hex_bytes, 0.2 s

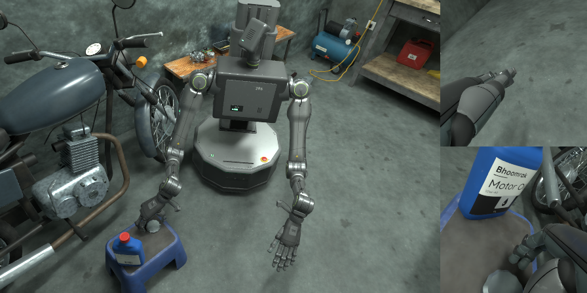R -216 1273 714, 0 100 0, -88 1 -47, 84, tips 18 5 148, 28 106 150, 8 107 149, -12 48 79, -26 46 71. L 371 1244 630, -22 96 16, 17 -12 98, 35, tips 66 -124 88, 32 -171 115, 6 -182 122, -21 -172 116, -47 -147 101. Camera 1527, 6 70 71, 100 -9 0

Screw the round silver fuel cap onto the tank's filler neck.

7FB80288480080080043E800800800800800800800800800800800800800800800800800800800800800B1A800800800800800800800800800800800800800800800
